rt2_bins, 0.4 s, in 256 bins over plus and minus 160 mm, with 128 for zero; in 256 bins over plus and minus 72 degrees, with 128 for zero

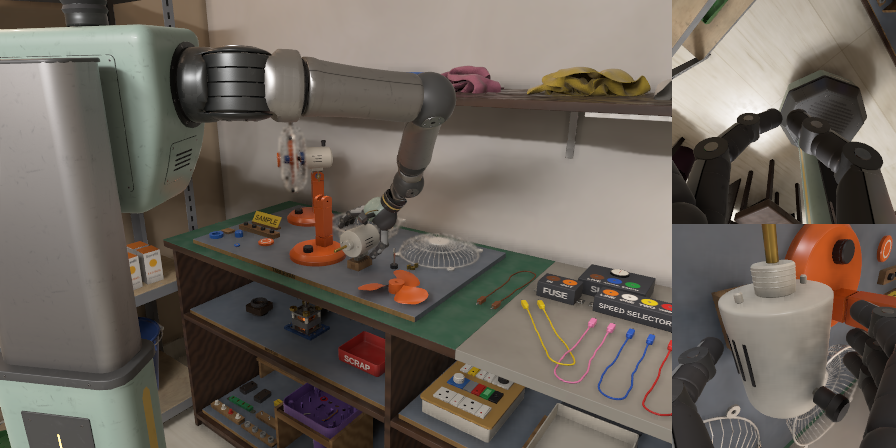R 610 -348 882, 32 57 -76, 37 67 65, 100, tips 0 -60 145, 23 58 147, 0 58 147, -23 58 147. L 409 395 964, -1 0 -100, 25 -97 -1, 3, tips 0 11 145, 23 -103 129, 0 -9 146, -23 -103 129. Base. Camera -724 -541 1369, 93 18 -31, 18 -98 -2

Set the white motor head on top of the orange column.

0 128 128 128 128 128 128 99 128 137 128 128 118 128 128 118 128 128 117 128 128 128 128 128 128 128 250 128 128 128 128 128 128 128 128 128 128 128 128 128 128 128
